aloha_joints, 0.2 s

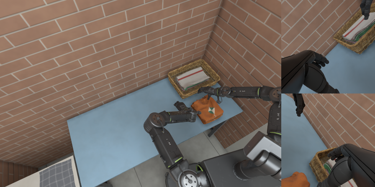R joints 106 43 -143 92 -15 0 120, 597 -202 205, 16 13 -98, 78 59 20, 78, tips 12 -6 105, 18 84 106, 3 84 106, -10 85 102, -24 84 88. L joints 93 16 -119 104 35 -73 113, 537 11 205, 17 0 -99, -98 -6 -17, 78, tips 13 6 104, 18 -83 106, 3 -85 105, -11 -85 102, -24 -84 88. Torso joints 838. Base. Camera 74 364 1328, 52 -7 -85, -25 -96 -7
[1.616, 0.287, -2.074, 1.822, 0.614, -1.267, 1.968, 0.96, 0.013, 0.006, 0.104, 0.018, -0.083, 0.106, 0.003, -0.085, 0.105, -0.011, -0.085, 0.102, -0.024, -0.084, 0.088, 1.851, 0.750, -2.493, 1.600, -0.260, 0.000, 2.088, 0.96, 0.012, -0.006, 0.105, 0.018, 0.084, 0.106, 0.003, 0.084, 0.106, -0.010, 0.085, 0.102, -0.024, 0.084, 0.088, 0.838, 0.000, 0.000, 0.000]

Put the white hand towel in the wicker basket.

[1.675, 0.447, -2.136, 2.002, 0.536, -1.220, 1.957, 0.98, 0.013, 0.007, 0.105, 0.018, -0.085, 0.106, 0.003, -0.085, 0.105, -0.010, -0.086, 0.102, -0.024, -0.084, 0.088, 1.846, 0.799, -2.442, 1.732, -0.303, -0.038, 2.040, 0.99, 0.012, -0.007, 0.105, 0.018, 0.085, 0.105, 0.003, 0.085, 0.105, -0.010, 0.086, 0.102, -0.024, 0.085, 0.088, 0.835, 0.000, 0.000, 0.000]
